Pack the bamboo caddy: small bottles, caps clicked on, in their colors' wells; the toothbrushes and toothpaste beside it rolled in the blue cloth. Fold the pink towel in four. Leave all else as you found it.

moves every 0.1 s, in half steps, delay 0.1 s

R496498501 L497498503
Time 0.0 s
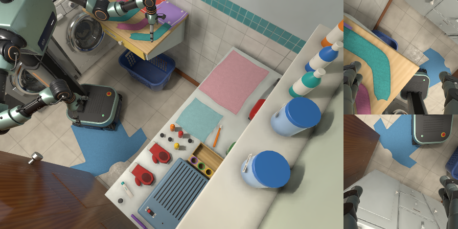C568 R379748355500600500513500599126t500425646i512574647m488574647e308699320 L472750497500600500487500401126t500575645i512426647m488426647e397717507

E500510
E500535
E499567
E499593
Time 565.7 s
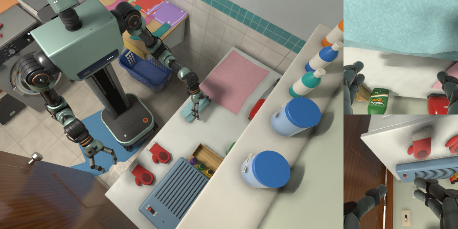C568 R424743281549564441577500564045t500468645i512531646m488530646e346753357 L550779369539583461564505577124t500571645i512430646m488430646e480748455

L504488498
L501494498502498501500
hold
L499496502500500500500
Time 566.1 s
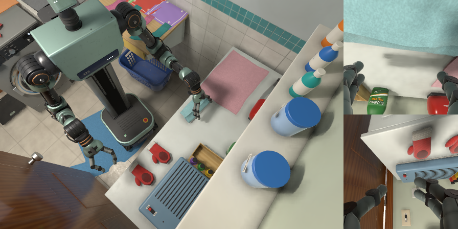C568 R424743281549564441577500564045t500468645i512531646m488530646e346753357 L550777369538585463563505577124t500571645i512430646m488430646e482747453

hold
R499496502 L499496502
R499488502e503490500 L497488500e500490497
R499472502e502474501 L497472500e500474497
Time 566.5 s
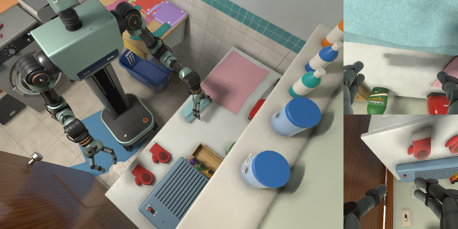C568 R424743281549564441577500564045t500468645i512531646m488530646e347753357 L550777369538585463564505577124t500571645i512430646m488430646e482747453

R499460502e502460501 L499460502e500460497
R497460503e499458502 L499458502e500458497
R496470502e499470502 L499470502e500470497
L499486502
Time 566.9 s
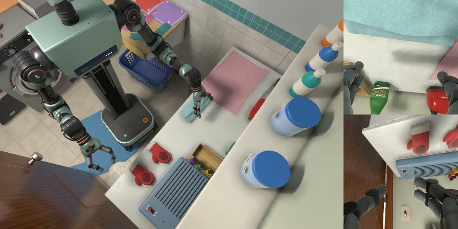C568 R424735282549564441577500564045t500468645i512531646m488530646e347746358 L550769369538585463564505577124t500571645i512430646m488430646e482740453

hold
hold
hold
hold
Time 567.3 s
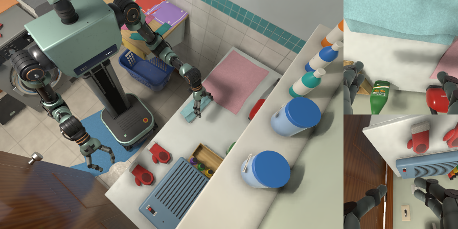C568 R424735281549564441577500564045t500468645i512531646m488530646e346744357 L550768369538585463564505577124t500571645i512430646m488430646e482738453

hold
L497498503 B501500500
R499498502 L495498506 B502500500
L494498508 B504499500
L494498510 B505499500
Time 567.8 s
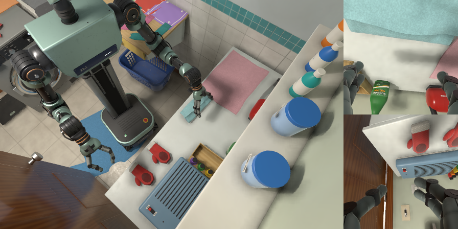C568 R424735281549564441577500564045t500468645i512531646m488530646e347744357 L550768369538585463564505577124t500571645i512430646m488430646e482738453

L493498512 B507499500
L490498515 B508499500
L489498519 B510498500
L488498521 B511498500
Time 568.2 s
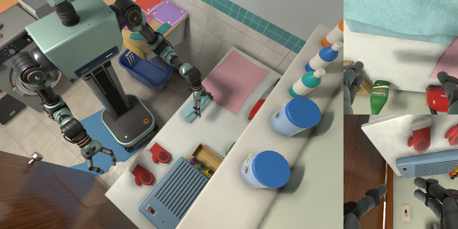C568 R426735278549564441577500564045t500468645i512531646m488530646e348744355 L550768369538585463564505577124t500571645i512430646m488430646e483738454

L485498521 B512498500
L485498521 B512498500
L484498526 B513497500
L484498528 B515497500
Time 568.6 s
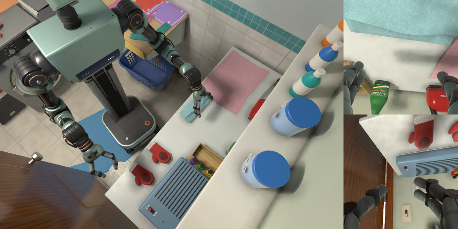C568 R428735274549564441577500564045t500468645i512531646m488530646e351744350 L550768369538585463564505577124t500571645i512430646m488430646e486737456

L483498530 B516497500
L483498527 B516498500
L481500529 B516497500
L482498531 B516497500
